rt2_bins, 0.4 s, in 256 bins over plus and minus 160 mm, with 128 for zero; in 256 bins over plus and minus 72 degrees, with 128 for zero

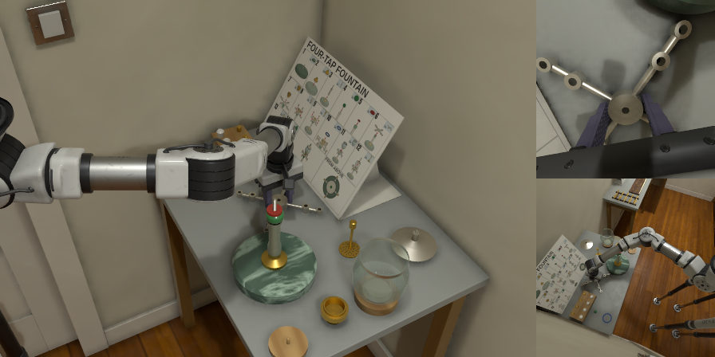R 827 22 12, 0 -1 -100, -100 6 0, 48. Base. Camera 251 -874 1063, 38 63 -67, 85 -52 0

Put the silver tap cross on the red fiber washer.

0 128 128 132 128 128 128 180 128 128 128
